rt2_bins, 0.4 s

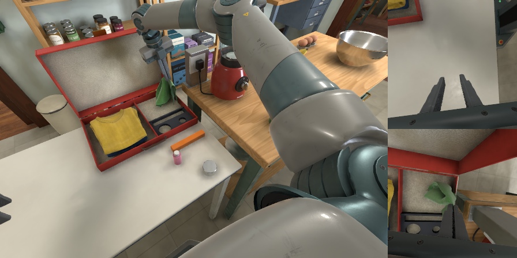R 782 -333 161, 0 -21 -98, 0 -98 21, 2. L 494 288 157, -3 0 -100, -100 -1 3, 39. Base. Camera 122 -42 624, 54 -36 -76, -55 -83 0

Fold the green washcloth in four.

0 128 128 128 128 128 128 251 128 128 128 128 128 128 178 128 128 128
